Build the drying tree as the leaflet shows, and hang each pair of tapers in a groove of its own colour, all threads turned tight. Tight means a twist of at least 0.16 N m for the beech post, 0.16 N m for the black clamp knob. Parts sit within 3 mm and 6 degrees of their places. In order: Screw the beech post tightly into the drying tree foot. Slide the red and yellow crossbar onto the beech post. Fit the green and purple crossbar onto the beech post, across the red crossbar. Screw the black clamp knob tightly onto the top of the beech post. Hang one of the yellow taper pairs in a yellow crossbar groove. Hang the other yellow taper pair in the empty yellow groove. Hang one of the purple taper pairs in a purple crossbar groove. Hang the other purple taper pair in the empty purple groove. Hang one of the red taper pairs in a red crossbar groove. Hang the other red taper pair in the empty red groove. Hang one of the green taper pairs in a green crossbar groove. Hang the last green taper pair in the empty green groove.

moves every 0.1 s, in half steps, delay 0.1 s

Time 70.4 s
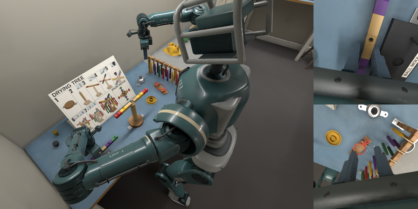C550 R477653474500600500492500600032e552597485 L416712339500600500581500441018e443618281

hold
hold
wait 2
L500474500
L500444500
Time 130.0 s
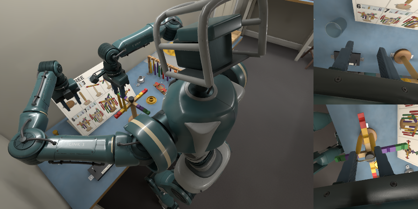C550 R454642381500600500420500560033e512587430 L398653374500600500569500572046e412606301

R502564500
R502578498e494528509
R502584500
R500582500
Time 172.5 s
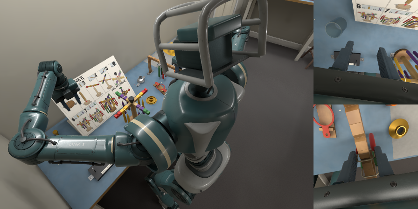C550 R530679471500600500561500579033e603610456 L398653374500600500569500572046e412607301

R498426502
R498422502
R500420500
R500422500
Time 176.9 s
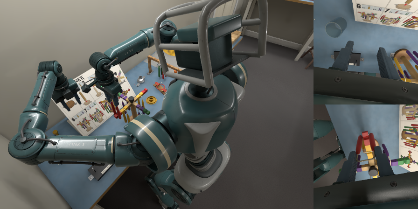C550 R447647372500600499420501560033e506589421 L398653374500600500569500572046e412607301

R502590500
R502578500
R500564500
R500546500
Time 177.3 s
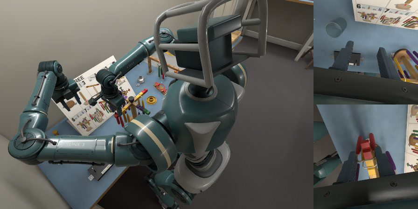C550 R448665372500600499420501560033e503598423 L398653374500600500569500572046e412607301

R500530500
R500516500
hold
hold
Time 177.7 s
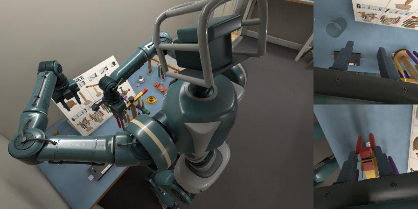C550 R448672372500600499420501560033e502601423 L398653374500600500569500572046e412607301

R502502502500500500517
hold
hold
hold
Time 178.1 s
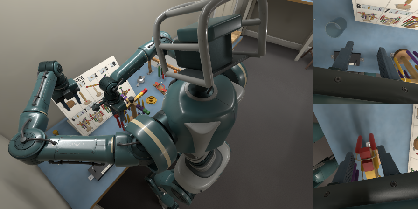C550 R448673372500600499420501560049e502601423 L398653374500600500569500572046e412607301

hold
hold
R500474500
R501450504500502500500
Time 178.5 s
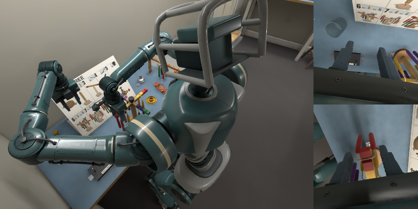C550 R448672372500600499420501560050e502601423 L398653374500600500569500572046e412607301

R511434523500512500500
R524434549500522498500
R537454572500530498500
R545476588500534500500e561470565
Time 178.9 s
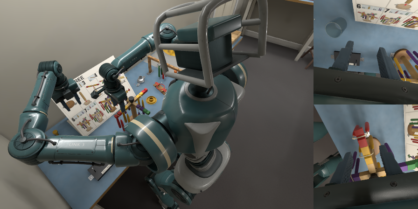C550 R451659379500600499427501568050e507594427 L398653374500600501569499572046e412607301

R550492596500536500500
R549498598500538500500
R549504598500538498500
R550506596500538498500
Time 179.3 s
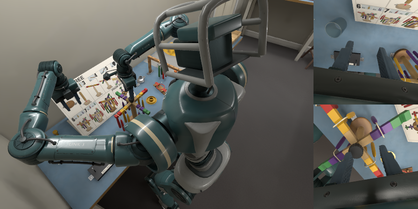C550 R462657400499600499449500586050e521590441 L398653374500600501569499572046e412606301

R550510596500536498500
R549512598500536500500
R550516596500538500500e576502536
R550518596500538498500
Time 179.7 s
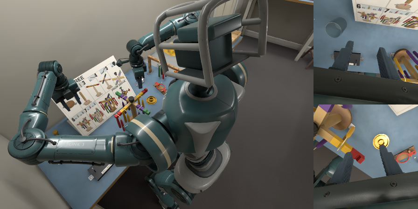C550 R472659421499600499474501597050e538591453 L398653374500600501569499572046e412606301

R550516596500536498500
R550516596500536498500
R550518596500538498500
R548518595502538498500
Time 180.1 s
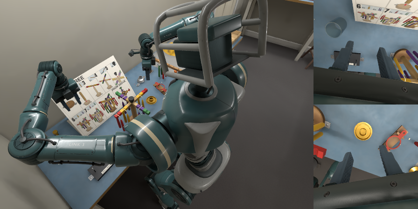C550 R483663442500600499503501600050e554593459 L398653374500600501569499572046e412607301

R548518595502538500500
R550516596500536500500e552514508
R549516598500536498500e546510504
R549516598502538498500e540512503
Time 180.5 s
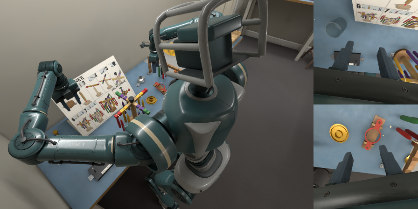C550 R494667462500600499530501595050e567597461 L398652374500600501569499572046e412606301

R548518595500538500500e536514502
R547518591500536500500e528516502
R540514577500528498500
R530510556502520498500
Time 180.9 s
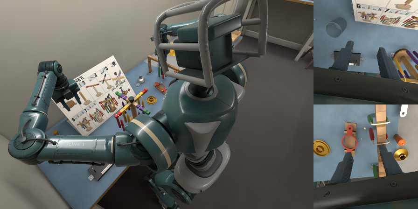C550 R504670483500600499555501583050e575600462 L398653374500600500569500572046e412606301

R516504530502512500500
hold
hold
R498500500
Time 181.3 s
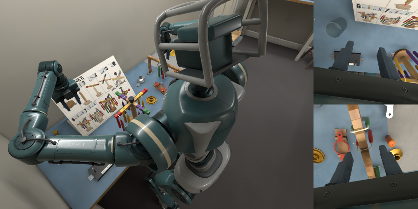C550 R507671488500600500561500579050e577602462 L398653374500600500569500572046e412606301

R498504500
R497520497
R495536495
R497544497
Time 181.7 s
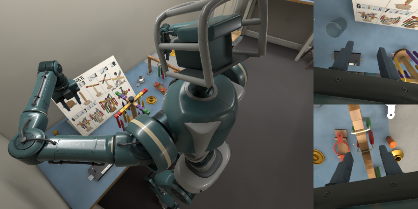C550 R507674488500600500561500579050e576602462 L398653374500600500569500572046e412606301

R498542500
R500526500
hold
hold
